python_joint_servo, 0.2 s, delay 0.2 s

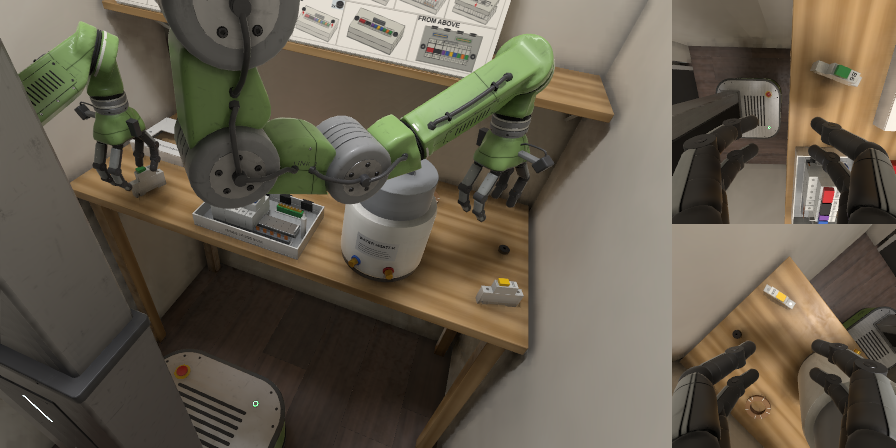R joints 43 -4 66 55 114 145 -66, 395 -536 991, -3 -14 -99, -78 62 -6, 61, tips 19 -39 147, 18 39 146, -18 38 147, -18 -39 147. L joints -5 -68 63 111 130 135 -46, 250 183 919, 0 0 -100, 100 0 0, 58, tips 18 37 146, 18 -36 147, -18 -38 147, -18 38 147. Torso joints 768. Base. Camera -254 -425 1442, 70 20 -68, 35 -93 8
right.servo_j([0.754, -0.077, 1.150, 0.953, 1.992, 2.539, -1.147])
right.gripper.move(0.061)
right.move_thumb(0.019, -0.039, 0.147)
right.move_index(0.018, 0.039, 0.146)
right.move_middle(-0.018, 0.038, 0.147)
right.move_ring(-0.018, -0.039, 0.147)
left.servo_j([-0.080, -1.180, 1.097, 1.936, 2.264, 2.354, -0.799])
left.gripper.move(0.058)
left.move_thumb(0.018, 0.037, 0.146)
left.move_index(0.018, -0.036, 0.147)
left.move_middle(-0.018, -0.038, 0.147)
left.move_ring(-0.018, 0.038, 0.147)
torso.move(0.768)
base.move(0.000, 0.000, 0.000)

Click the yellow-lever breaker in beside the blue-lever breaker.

right.servo_j([0.962, 0.138, 0.752, 0.974, 2.258, 2.312, -0.748])
right.gripper.move(0.062)
right.move_middle(-0.018, 0.039, 0.147)
left.servo_j([-0.082, -1.180, 1.097, 1.935, 2.263, 2.355, -0.798])
